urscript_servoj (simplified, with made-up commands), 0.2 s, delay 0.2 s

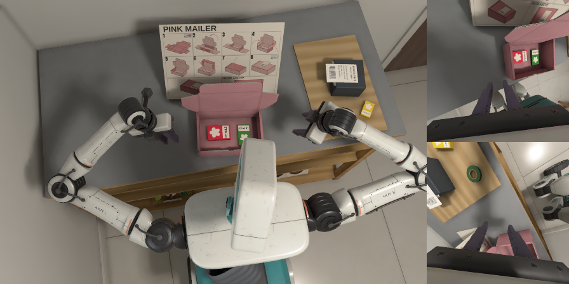R joints 140 77 -106 134 -72 86 5, 364 -260 123, 36 17 -92, -77 62 -18, 57. L joints 103 58 -69 114 -60 100 -121, 362 190 142, -2 -31 -95, -9 -95 31, 30. Torso joints 203. Base. Camera -81 110 1373, 32 -5 -95, -14 -99 0
right: servoj([2.4391, 1.3501, -1.8582, 2.3329, -1.2596, 1.5020, 0.0810])
right: rq_move(141)
left: servoj([1.7923, 1.0190, -1.2125, 1.9828, -1.0436, 1.7469, -2.1132])
left: rq_move(196)
set_torso([0.203])
set_base([0.000, 0.000, 0.0000])

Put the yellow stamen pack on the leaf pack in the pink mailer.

right: servoj([2.3399, 1.4467, -1.8358, 1.9651, -1.2283, 1.7373, -0.9641])
right: rq_move(123)
left: servoj([1.7930, 1.0173, -1.2133, 1.9823, -1.0446, 1.7482, -2.1119])
set_base([0.000, 0.000, -0.0001])
